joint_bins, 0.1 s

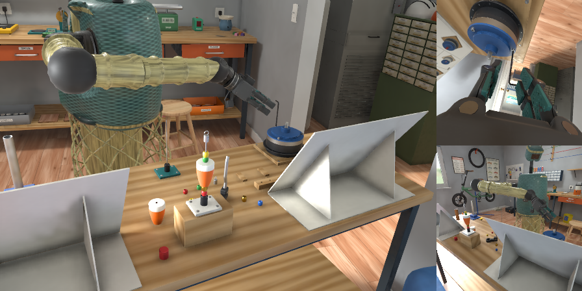R joints 97 17 82 119 50 40 -124, 587 314 166, 30 76 -57, -93 37 0, 40. Torso joints 556. Camera 1502 -578 613, -72 54 -44, 58 81 5

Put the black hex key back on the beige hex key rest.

127 126 127 126 126 127 128 98 128
